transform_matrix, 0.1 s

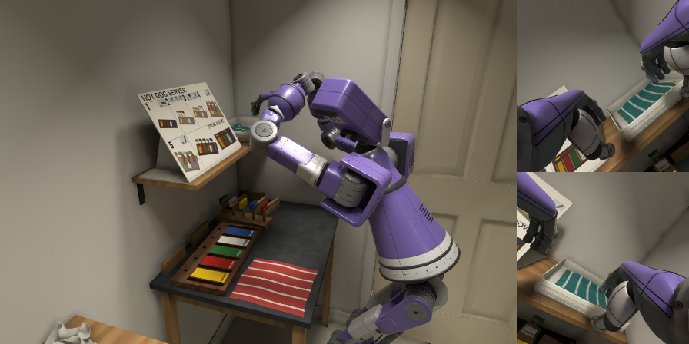R 568 -167 544, 42 7 -91, 90 14 42, 44, tips 15 17 124, 21 76 125, 4 76 125, -13 77 122. L 531 -15 548, 43 5 -90, -89 -11 -43, 43, tips 15 -18 124, 21 -76 125, 4 -76 125, -12 -77 122. Base. Camera -255 1085 792, 56 -75 -34, -81 -59 -2
right matrix: -0.153 0.895 0.418 0.568 0.988 0.137 0.069 -0.167 0.004 0.424 -0.906 0.544; gripper: 0.044; thumb: 0.015 0.017 0.124; index: 0.021 0.076 0.125; middle: 0.004 0.076 0.125; ring: -0.013 0.077 0.122
left matrix: 0.117 -0.894 0.432 0.531 -0.993 -0.106 0.050 -0.015 0.001 -0.435 -0.901 0.548; gripper: 0.043; thumb: 0.015 -0.018 0.124; index: 0.021 -0.076 0.125; middle: 0.004 -0.076 0.125; ring: -0.012 -0.077 0.122
base: 0.000 0.000 0.000

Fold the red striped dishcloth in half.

right matrix: -0.153 0.894 0.420 0.563 0.988 0.137 0.068 -0.165 0.003 0.425 -0.905 0.546; gripper: 0.043; thumb: 0.015 0.018 0.124
left matrix: 0.116 -0.892 0.436 0.527 -0.993 -0.107 0.047 -0.012 0.005 -0.438 -0.899 0.550; gripper: 0.044; index: 0.021 -0.077 0.126; middle: 0.004 -0.076 0.126; ring: -0.012 -0.077 0.121
base: -0.040 0.021 0.045
